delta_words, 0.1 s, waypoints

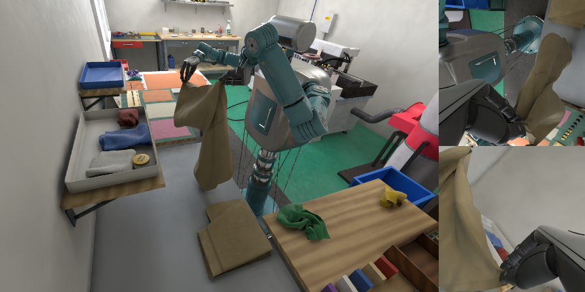R -149 383 1077, -28 86 -42, -43 -50 -75, 0, tips 14 37 125, 21 49 125, 5 52 126. L 37 254 744, -75 42 50, -64 -64 -42, 0, tips 16 -35 125, 21 -50 125, 5 -47 126. Base. Camera 860, 4 59 80, 100 -7 0

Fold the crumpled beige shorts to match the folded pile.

R left 18 down 27 near 16 ccw 1t505537482i497477488m500488493 L left 7 down 14 near 1 tipaway 0t503465483i496523489m501512493 B500500500
